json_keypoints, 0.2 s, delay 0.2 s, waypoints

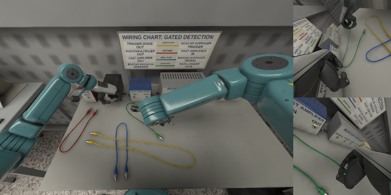R 421 -90 60, -6 -7 -100, 76 -65 0, 0, tips 18 36 106, 19 54 108, 6 44 65. L 516 170 76, 0 0 -100, -31 95 0, 7, tips 17 -31 106, 18 -63 107, 6 -44 74. Base. Head 0 49. Camera 171 0 516, 65 0 -76, 0 -100 0
{"right": {"points": [428.3, -80.8, 179.6, 413.2, -83.1, 60.2, 428.3, -96.2, 60.2], "thumb": [17.6, 36.2, 105.8], "index": [18.9, 53.8, 107.5], "middle": [6.3, 43.5, 64.9]}, "left": {"points": [517.0, 169.5, 195.8, 512.2, 182.5, 75.8, 520.7, 156.6, 75.8], "thumb": [17.3, -31.0, 106.4], "index": [18.0, -62.9, 107.4], "middle": [6.3, -43.6, 74.3]}, "base": [0.0, 0.0, 0.000], "head": [0.000, 0.860]}

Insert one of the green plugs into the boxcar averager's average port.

{"right": {"points": [429.4, -85.6, 180.2, 413.9, -88.5, 60.8, 430.6, -101.3, 60.8], "thumb": [17.9, 38.9, 104.9], "index": [19.7, 50.3, 105.5], "middle": [6.3, 43.5, 65.2]}, "left": {"points": [516.2, 169.1, 195.5, 512.1, 182.6, 75.5, 521.0, 156.3, 75.5], "thumb": [17.4, -30.8, 106.4], "index": [17.8, -62.5, 106.8], "middle": [6.3, -43.5, 74.3]}, "head": [0.004, 0.861]}
